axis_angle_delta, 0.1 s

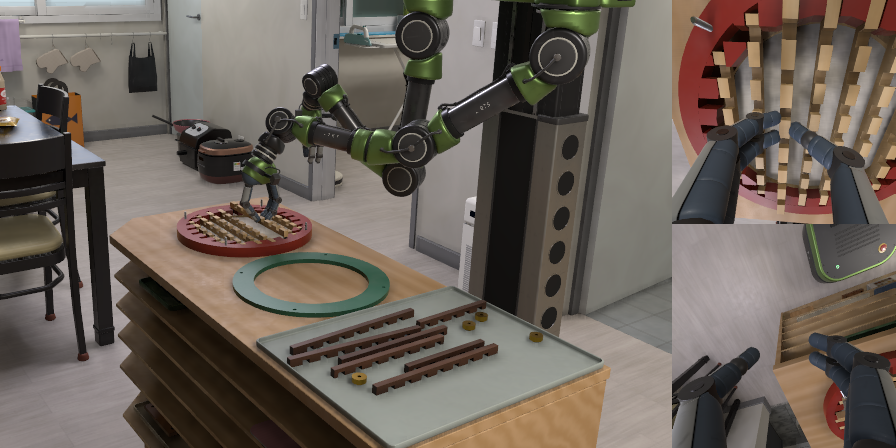R 219 -521 968, 0 0 -100, 27 96 0, 54, tips 0 -36 145, 12 35 147, -12 35 147. L 503 -320 887, -5 0 -100, 100 -7 -5, 7, tips 0 13 145, 12 -12 146, -12 -10 146. Base. Camera 1505 1356 1527, -56 -76 -32, -81 59 3

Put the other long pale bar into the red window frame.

right position: 0.0 0.0 0.0; rotation: -0.98 -0.18 0.02 0.1; gripper: 5.4; thumb: 0.0 0.0 0.0; index: 0.0 0.0 -0.1; middle: 0.0 0.0 -0.1
left position: 0.0 0.0 -0.7; rotation: 0.36 -0.83 -0.43 0.1; gripper: 0.0; thumb: 0.0 -1.0 -0.4; index: 0.0 0.9 -0.4; middle: 0.0 1.1 -0.5
base: 0.0 0.0 0.0
